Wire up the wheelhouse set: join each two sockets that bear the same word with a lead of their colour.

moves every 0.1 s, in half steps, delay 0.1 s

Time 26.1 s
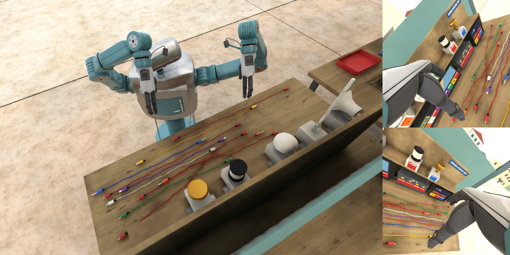C554 R454645391500600500506500400096t515488623i521606624m504606625e390633430 L547656417500600500495500600096t515512623i521394624m504394625e575666471

hold
Lm500502500
Li498500500m500519499
Li496500500m500544485
Li495500500m501555462
Lm502542456
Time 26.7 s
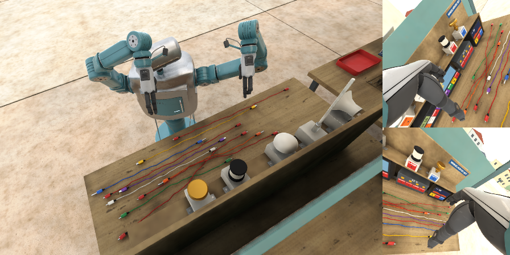C554 R454645391500600500506500400096t515488623i521606624m504606625e390633430 L547656417500600500495500600081t515512623i518394624m504438610e575666471

Li498500500m502518468
hold
Lm500501493
hold
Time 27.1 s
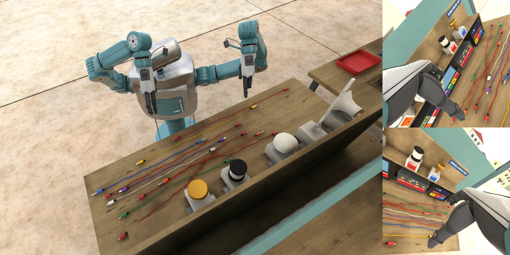C554 R454645391500600500506500400096t515488623i521606624m504606625e390633430 L547656417500600500495500600072t515512623i516395624m506456577e575666471

Rm500498500
Ri498500500m500481499
Ri496500500m500456485 Lm500500499
Ri495500500m501445462
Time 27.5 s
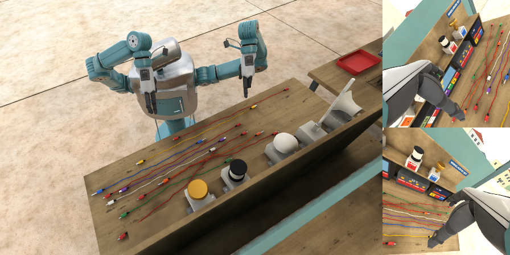C554 R454645391500600500506500400092t515488623i519605624m504585623e390633430 L547656417500600500495500600072t515512623i516395624m506457575e575666471

Rm502458456
Ri498500500m502481468
Rm501495486
Rm501499494
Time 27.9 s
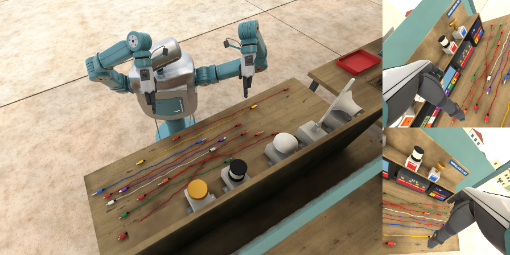C554 R454645391500600500506500400071t515488623i516605624m506543579e390633430 L547656417500600500495500600072t515512623i516395624m506457574e575666471

Rm500500495
R501494502 L501494502
R499480504m500500498e502488499 L499482504e499482504
R500464506498500501500e504474501 L500464506498500501500e498466507
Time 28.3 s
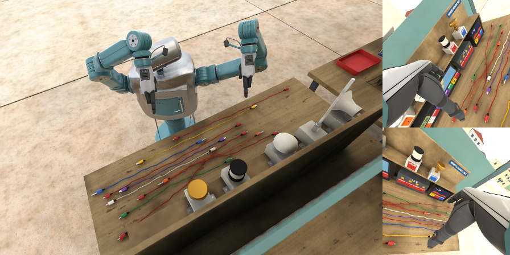C554 R453643392500600500506500400072t515488623i516605624m506543574e390632431 L548654417500600500495500600072t515512623i516395624m506457574e575664471

R500452506e508464506 L500450506e497454505
R501444504e514462511 L499444502e493450498
R499446498e512460513 L499446498e493450498
R499456498e505462511 L499456498e496456501
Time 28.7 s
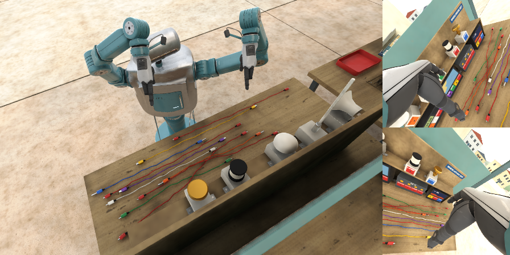C554 R453632393500600499506499400072t515488623i516605624m506543574e393624433 L547642418500600499495501600072t515512623i516395624m506457574e574654471

R500458500e505462511 L500458500e497458503
R501458498e507462510 L501458498e496458501
R501460496e507464508 L501460498e496458499
R500468494e502466506 L501468496e499464502
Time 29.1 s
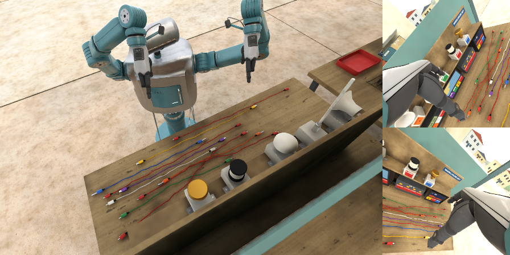C554 R453623392500600499506499400072t515488623i516605624m506543574e394616435 L547633418500600499495501600072t515512623i516395624m506457574e573645472

R500482494502500499500e496474499 L500482494502500499500e502474506
Re497490497
hold
R499502498
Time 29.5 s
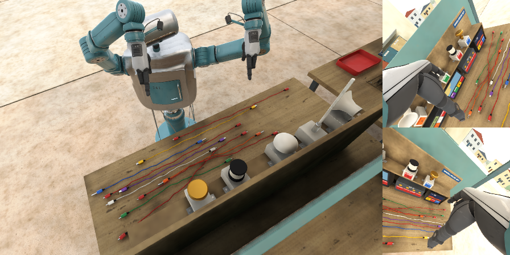C554 R453621391500600500506500400072t515488623i516605624m506543574e394613434 L547632417500600500495500600072t515512623i516395624m506457574e573642472

hold
hold
L500500500
L500506494499500498500
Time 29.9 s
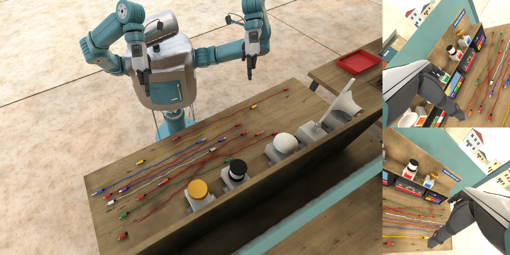C554 R453621391500600500506500400072t515488623i516605624m506543574e394613435 L547631417500600500495500600072t515512623i516395624m506457574e573642472

L502514485502498493500
L501524475502498487500
L499534463503498480500e497510476
L501544454503498476500e495514468
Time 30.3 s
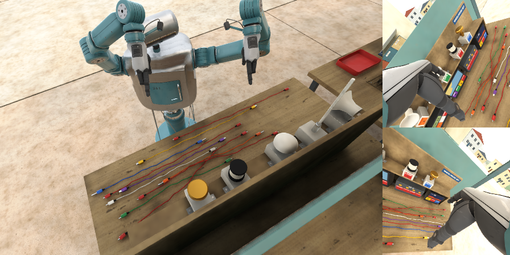C554 R453621391500600500506500400072t515488623i516605624m506543574e394613435 L548636412509600501493499600072t515512623i516395624m506457574e573643469

L501556448505500474500e493518462
L500564444505502469500e495528462
L497572440504504465500e494534458
L494578439502506464500e491536457
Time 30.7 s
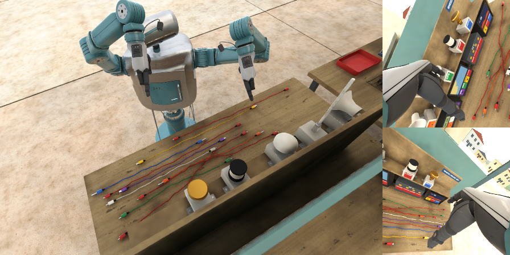C554 R453621391500600500506500400072t515488623i516605624m506543574e394613435 L549649400531595505494497600072t515512623i516394624m506457574e572648461

L491584442502510464500e492544459
Re500500500 L485588448500514465500e492552461
L479588452498516465500e491562463
L475586459499518467500e490564467
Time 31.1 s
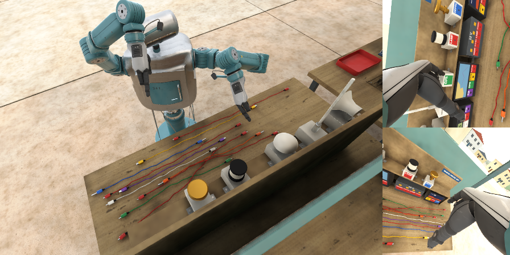C554 R453621391500600500506500400072t515488623i516605624m506543574e394613435 L547667388555584501502497600072t515512623i516394624m506457574e570659452

L474586468497518470500e491562476
L470582476496518474500e490564480
L468576482496520478500e490566486
L466568489494518481500e488564489
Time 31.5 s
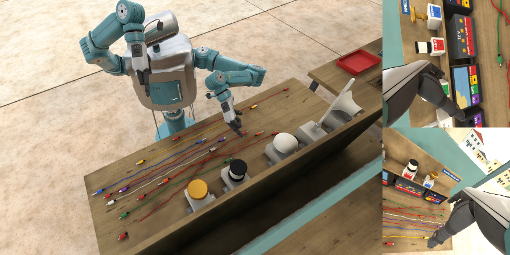C554 R453621391500600500506500400072t515488623i516605624m506543574e394613435 L541684382570571491515497599072t515512623i516394624m506457574e568673448

L470558496494516485500e491558497
L471552500495514489500e492552500
L476542503495512491500e492544502
L480532504498510492500e495536504
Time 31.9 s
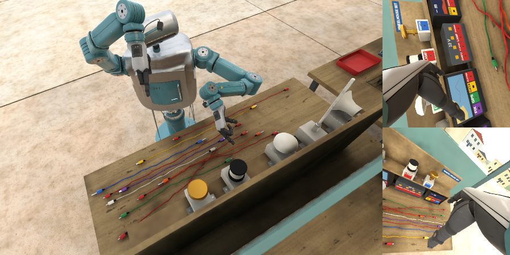C554 R453621391500600500506500400072t515488623i516605624m506543574e394613435 L535695381575564481525500597072t515512623i516394624m506457574e566684447

L485522505498508494500e495526504
L490512503e496516501
L496506501
hold
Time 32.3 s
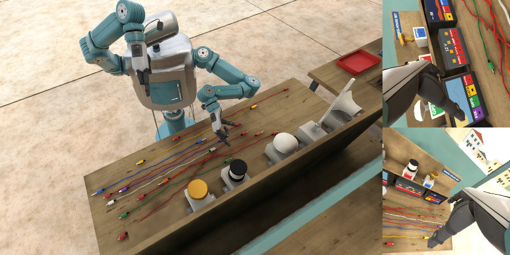C554 R453621391500600500506500400072t515488623i516605624m506543574e394613435 L533698382576562478529500596072t515512623i516394624m506457574e565688448

hold
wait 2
R504502499499500498500
R510504497500498494500
R516506497503496489500
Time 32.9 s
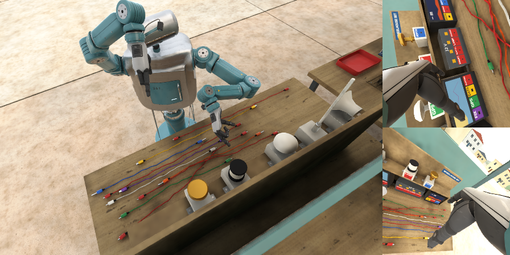C554 R455621391502600500506500400072t515488623i516605624m506543574e394613434 L533698382576562478528500596072t515512623i516394624m506457574e565688448

R524510495505494482500
R532512495507492475500e486510488
R541512496508492471500e484510488
R546512499510492464500e480516481
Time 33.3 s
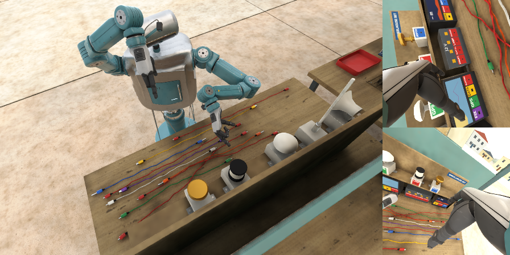C554 R462623390518598505512503401072t515488623i516605624m506543574e391615432 L533698382576562478528500596072t515512623i516394624m506457574e565688448

R551510504516492456500e474522476
R554506507521492452500e474526476
R556498513524492447500e474528474
R555490517530492441500e469534472
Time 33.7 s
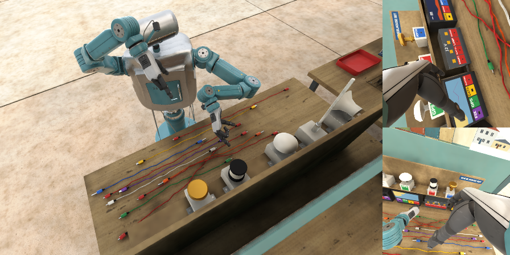C554 R474624393549585520520512403072t515488623i516605624m506543574e387620426 L533698382576562478528500596072t515512623i516394624m506457574e565688448

R550480521537494435500e464536471
R544470520545496432500e463540473
R533458521552496428500e462546472
R519446515557498427500e460550472
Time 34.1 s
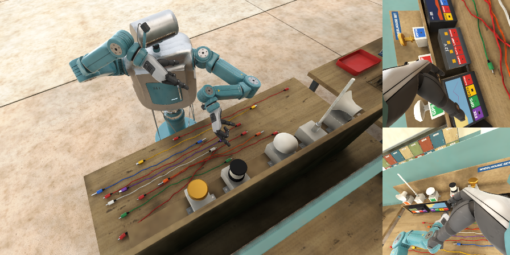C554 R485616398580541543534529410072t515488623i516605624m506543574e379628421 L533698382576562478528500596072t515512623i516394624m506457574e565688448

R502436506566500426500e458550477
R484432496571500424500e458552479
R465430481578500425500e457556482
R445434462584500423500e456560484 L500500500
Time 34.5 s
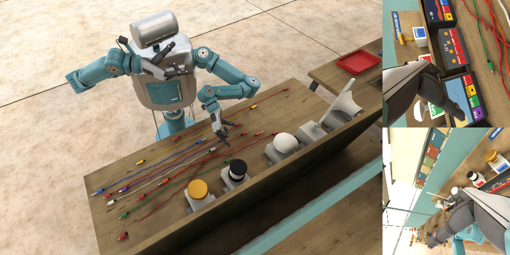C554 R483599398584470546555547431072t515488623i516605624m506543574e370639416 L533698382576562478528500596072t515512623i516394624m506457574e565688448

R427444444588500424500
R412458428590502425500
R398478416592502425500
R386504405592502425500
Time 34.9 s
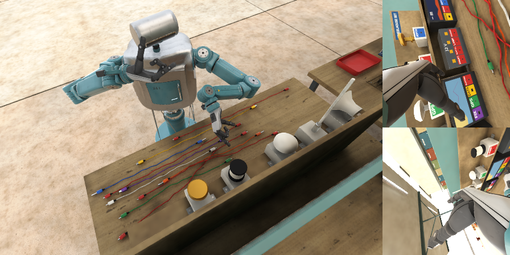C554 R463588382550414504581545463072t515488623i516605624m506543574e361652414 L533698382576562478528500596072t515512623i516394624m506457574e565688448

R380532398590504425500
R378558399589506428500e461562508
R376584405587508428500e456552515
R377606416585512429500e461552516
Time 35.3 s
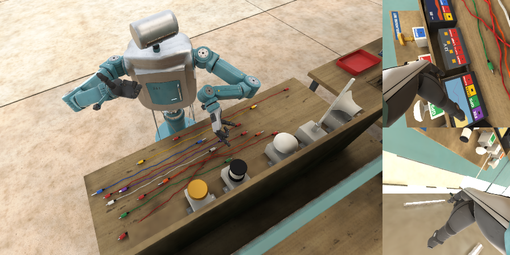C554 R436600358501418443597515481072t515488623i516605624m506543574e352664416 L533698382576562478528500596072t515512623i516394624m506457574e565688448

R381626431582516432500e462550520
R388642448577520437500e465546521
R394648467572524441500e467542522
R400654486567528445500e469540524
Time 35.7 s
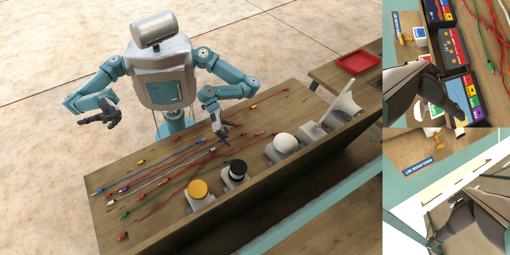C554 R410631345464470412593483467072t515488623i516605624m506543574e344675421 L533698382576562478528500596072t515512623i516394624m506457574e565688448

R407650505562532450500e470534526
R417644523558534456500e474528524
R425634535552534464500e476526524
R430624544547534469500e478524523
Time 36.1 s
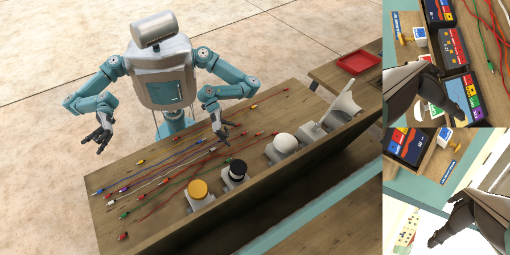C554 R391664349442522421575476438072t515488623i516605624m506543574e337681426 L533698382576562478528500596072t515512623i516394624m506457574e565688448

R436610550543534475500e480520523
R443596553538534480500
R449582553533530486500
R457568550530526489500
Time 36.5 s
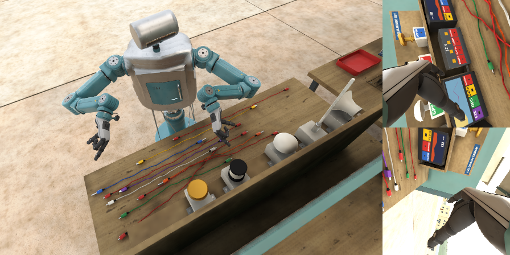C554 R378686361433551447555486418072t515488623i516605624m506543574e333686431 L533698382576562478528500596072t515512623i516394624m506457574e565688448

R461554545525524493500
R470544538520520496500
R476532532516516497500
R484522524512512498500
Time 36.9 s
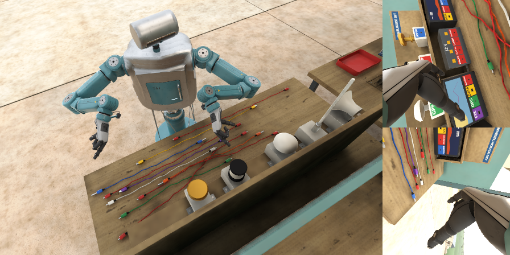C554 R371697370428561465542498409072t515488623i516605624m506543574e331688434 L533698382576562478528500596072t515512623i516394624m506457574e565688448

R491512513
hold
hold
hold
B501499504
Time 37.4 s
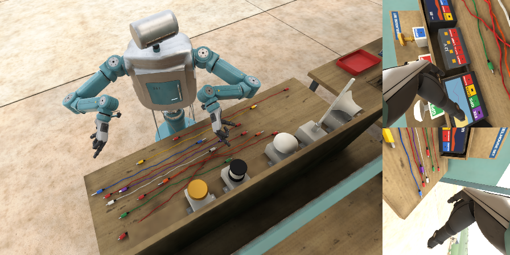C554 R370698372427561469539500408072t515488623i516605624m506543574e331688435 L533698382576562478528500596072t515512623i516394624m506457574e565688448

B505498515
R499500498 B510496530
B515494545
B519493557
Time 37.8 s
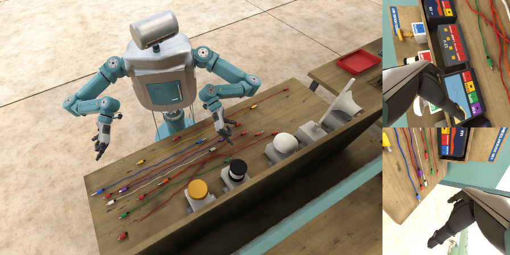C554 R377698365430561464545500411072t515488623i516605624m506543574e336688421 L540698385577562483522500597072t515512623i516394624m506457574e568688454

R500500500 B521492565
B522491569
B523491569
B521492564
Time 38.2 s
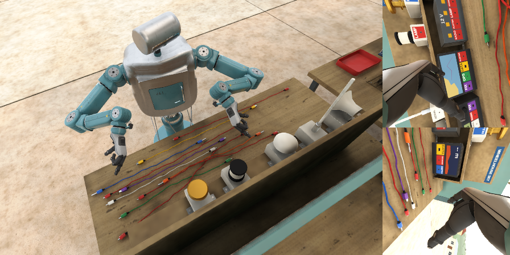C554 R405698345438561451562500421072t515488623i516605624m506543574e354688391 L560698397579562498503500600072t515512623i516394624m506457574e574688471

B518493556
B515495545
B510496531
B505498515
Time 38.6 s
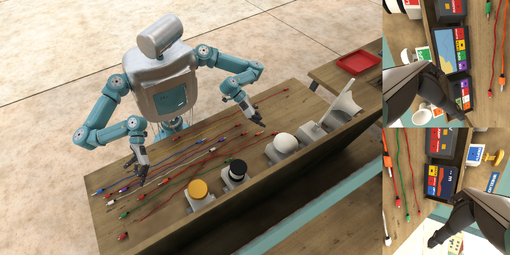C554 R429698333446561442573500432072t515488623i516605624m506543574e369688373 L575698409578562511487500599072t515512623i516394624m506457574e576688483

hold
hold
hold
hold
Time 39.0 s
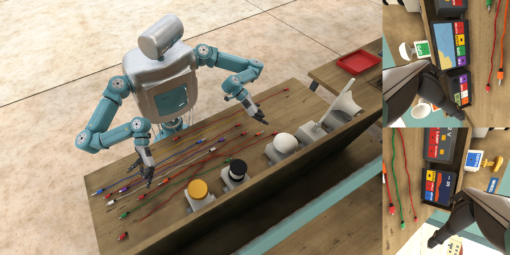C554 R431698332447561441574500433072t515488623i516605624m506543574e370688372 L576698410578562512485500599072t515512623i516394624m506457574e576688483

R497510497500504500500t500501500i500499500 L510510505500496500500t500499500i500501500
R492524494500510500500t500506502i499494502 L522524510500492500500t500494502i500506502
R485546490500518500500t500512501i500489501 L541546519500484500500t500488501i500511501
R480562487500524500500t500515501i500485501 L557562525500478500500t500485501i500515501
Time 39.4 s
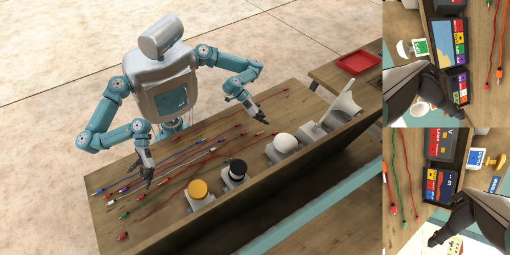C554 R430702331445561444571500430067t515491624i515602625m506543574e370690373 L579702412577562515481500598067t515509624i516398625m506457574e576689486

R476572484500528500500i500488500 L564572525500476500500i500512500
R478574483500526500500t500510500i500490500 L565574520500478500500t500490500i500510500
R483574486500520500500t500512500i500488500 L560574505499482498500t500488500i500512500
R488574489500514500500t500512500i500489500 L553574488499488498500t500488500i500512500
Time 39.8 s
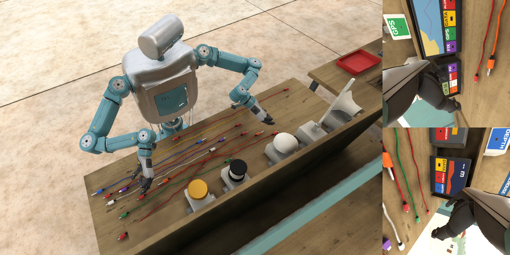C554 R425717328435562455557500418043t515506625i515586626m506543574e371697375 L592717417574562528465499594043t515494625i516414626m506457574e576694492

R491572490500510500500t500510500i500489500 L545572474500492500500t500490500i500511500
R495566491500508500500t500509500i500488500e504518507 L536564468500494500500t500491500i500512500
R498548494t500509500i500495500 L526550474t500491500i500505500
R499530496500502500500t500509500i500494500 L517532480498498501500t500491500i499506500
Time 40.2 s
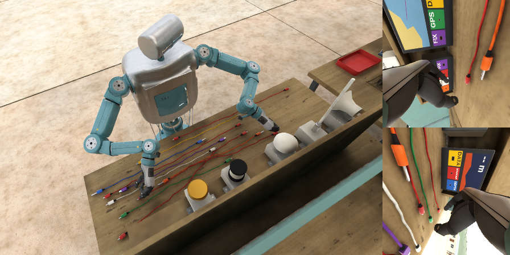C554 R423731326432561461550500413023t515519625i515571626m506543574e372701376 L601731412572561533459499591023t515481625i516429626m506457574e573699488

R498516501t501509498i501488497m500500499 L507514489t500496499i500507499
Rt500501500i500497500m500500501 Lt501484495i502521494m500500498
R500500500t500504499i500496499m499500500 Lt500498499i500503499m501500500
Rt501515496i502488496m500500498 Lt501489498i501508498m500500498
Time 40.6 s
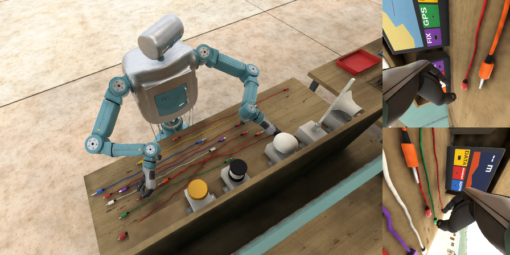C554 R423734326432561461550500413012t516527624i516564625m506543574e372702377 L603734410571562533458500591004t516469622i517443623m506457573e573700487

Rt499500500i499502500m500501500 L500502500t499506502i498489503m500500501
R500510500t499496501m500500501 L500510500i499492502
R500520500 L500520500e500500500
R499532498 L498532501
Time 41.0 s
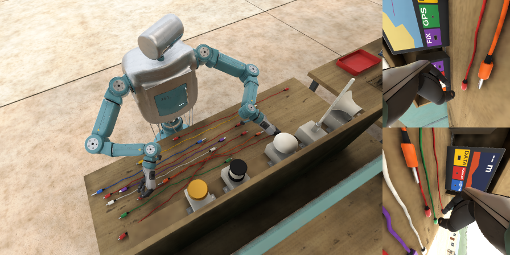C554 R423736326432561461550500413010t515529624i515564625m506544574e372703377 L603735410571562533458500591011t515471624i515435625m506457574e573700487

R501538498 L500536500
R502536499 L500536500
R502530501 L500530500
R500522500 L500522500
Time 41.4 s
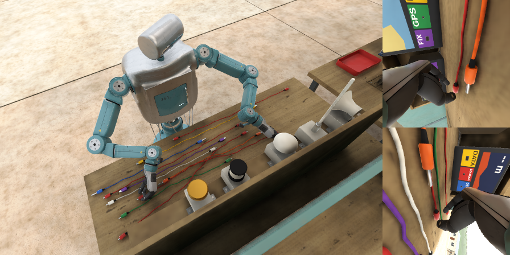C554 R424743326432561461550500413013t515527624i515566625m506543574e373706378 L603743410571562533458500591013t515473624i515433625m506457574e571702487

R498516501 L500516500
hold
R500502500
hold
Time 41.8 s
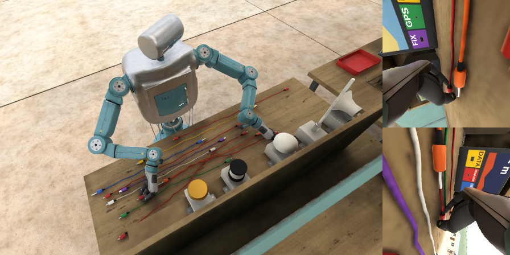C554 R423746326432561461550500413013t515527624i515566625m506543574e373706379 L603745410571562533458500591013t515473624i515433625m506457574e571703487

Rt500505500i500497500 Lt500496500i500505500
R500500500
Rt500505500i500497500 Lt500496500i500505500
Rt500504500i500497500 Lt500496500i500506500
Rt500504500i500497500 Li500506500
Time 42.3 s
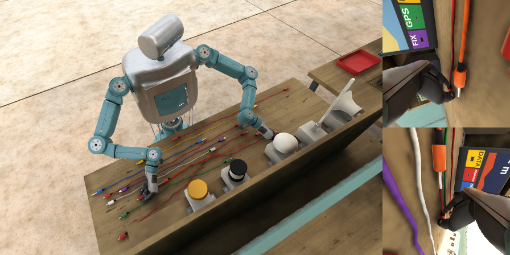C554 R423746326432562461550500413006t515532624i515563625m506543574e373707379 L603745410571562533458500591007t515469624i515438626m506457574e571703487

Rt500504500i500496500 Lt500497500i501506500
Rt500499500i500496500 Lt500499500i500504499
Rt501503499i501497499 Lt501494498i502508497m500500499
Rt501510497i501492497m500500497 Lt501488496i502512495m500500497
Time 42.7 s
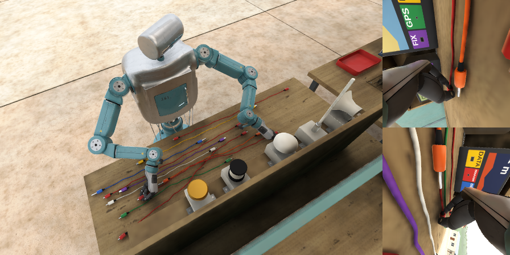C554 R423745326432562461550500413004t515533625i515561626m506543574e373707379 L603745410571562533458500591005t515469625i516442626m506457574e571703487

Rt502516494i502488495 Li502511496
Rt502516495i502487496m500500497 Lt501491497i501508497m500500497
Rm500500497 Lt501494498i501506498m500500497
Ri502487495m500500497 Lm500500497
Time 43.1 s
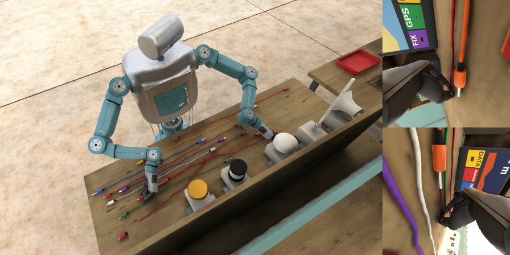C554 R423746326432562461550500413001t515536624i516560625m506544571e373707379 L603745410571562533458500591003t515468624i516442625m506456571e571703487

Rt501514495i502486495m500500497 Lm500500497
Rm500500497 Lm500500497
R500494500 L500496500
R500484500500498500500m500500497 L498486501500502500500m500500497
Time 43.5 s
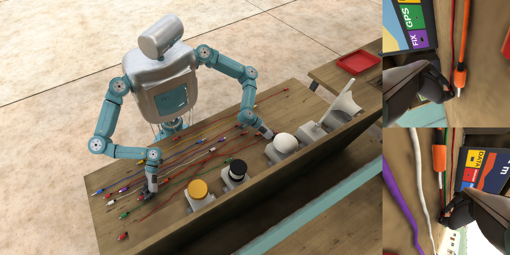C554 R423745326432562461550500413001t515536624i516560625m506544568e373706379 L603745410571562533458500591004t515468624i516442625m506456567e571703487

R501468502500496500500 L496466501500504500500
R499448504500494500500m500500497 L491446505500506500500
R500436506500488500500 L484436509500510500500i501506498m500499498
R500430508500482500500 L475432514500518500500
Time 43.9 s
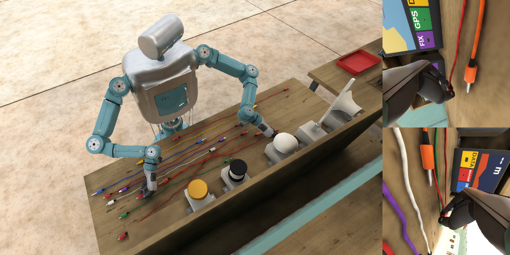C554 R423737326433562458553500415001t515536624i516560625m506544565e370703378 L601737411573562530462500592004t515468624i516442625m506456565e573699490

R500432513500478500500m500501498e465460496 L468430518500524500500
R498432515500474500500 L462432520502526499500t501493498i501507498
R499434517500470500500 L458434521502528499500t501491498i501508497e515456544
R501434516500468500500 L457436523500530500500t501489497i501510496
